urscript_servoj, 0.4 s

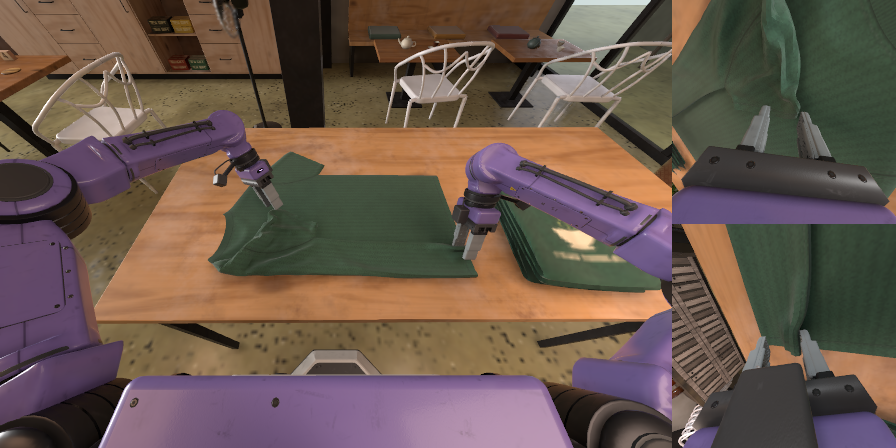R joints 100 66 75 103 -23 -132 -4, 405 -326 43, -45 0 -89, 89 0 -45, 45. L joints 110 35 55 73 -12 -94 12, 551 183 51, -27 -35 -90, 57 70 -44, 40. Torso joints 636. Base. Head 0 54. Camera 123 0 542, 58 0 -81, 0 -100 0
servoj([1.7382, 1.1572, 1.3119, 1.8019, -0.4086, -2.3022, -0.0763]) # right
rq_move(133) # right
servoj([1.9230, 0.6071, 0.9522, 1.2735, -0.2038, -1.6450, 0.2164]) # left
rq_move(148) # left
set_torso([0.636])
set_base([0.000, 0.000, 0.0000])
set_head([-0.0009, 0.9486])

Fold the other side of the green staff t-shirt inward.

servoj([1.6858, 1.1711, 1.4477, 1.8072, -0.5773, -2.2089, -0.1415]) # right
servoj([1.9548, 0.5373, 0.9689, 1.2246, -0.3335, -1.6863, 0.1655]) # left
